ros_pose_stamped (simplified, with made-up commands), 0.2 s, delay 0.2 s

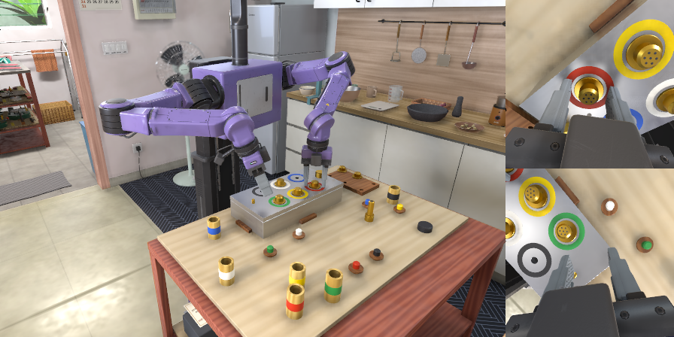R 431 -293 165, 24 29 -93, 77 -64 0, 47. L 459 -71 107, 0 0 -100, -86 -52 0, 47. Base. Camera 1010 -969 634, -62 67 -42, 74 68 -1
right_pose: {position: {x: 0.4307, y: -0.2925, z: 0.1654}, orientation: {x: -0.889, y: -0.417, z: -0.173, w: 0.080}}
right_gripper: {position: 0.0474}
left_pose: {position: {x: 0.4595, y: -0.0706, z: 0.1066}, orientation: {x: -0.871, y: 0.492, z: -0.001, w: 0.002}}
left_gripper: {position: 0.0474}
base: {forward: 0.0000, left: 0.0000, turn_left: 0.000}

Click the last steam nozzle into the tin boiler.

right_pose: {position: {x: 0.4414, y: -0.1790, z: 0.1641}, orientation: {x: -0.890, y: -0.418, z: -0.165, w: 0.073}}
left_pose: {position: {x: 0.4555, y: -0.0443, z: 0.1326}, orientation: {x: -0.880, y: 0.475, z: -0.006, w: -0.003}}
